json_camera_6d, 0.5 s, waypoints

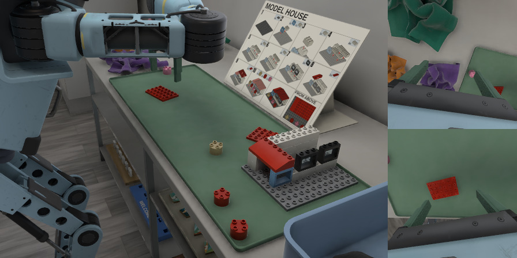R -87 -174 1112, 1 86 50, 65 38 -66, 110. L -82 -412 1384, 0 87 50, 44 44 -78, 110. Base. Camera 490, 0 -87 -50
{"right": {"position": [-0.087, -0.174, 1.112], "rotation": [0.758, -0.334, 0.560, 0.652, 0.377, -0.658], "gripper": 0.110}, "left": {"position": [-0.082, -0.412, 1.384], "rotation": [0.898, -0.218, 0.382, 0.440, 0.444, -0.780], "gripper": 0.110}, "base": [0.000, 0.000, 0.000]}

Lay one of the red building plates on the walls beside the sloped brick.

{"right": {"position": [-0.105, -0.152, 1.157], "rotation": [0.748, -0.342, 0.568, 0.663, 0.372, -0.650], "gripper": 0.110}, "left": {"position": [-0.082, -0.412, 1.385], "rotation": [0.898, -0.219, 0.382, 0.440, 0.444, -0.780], "gripper": 0.110}, "base": [0.000, 0.000, 0.000]}
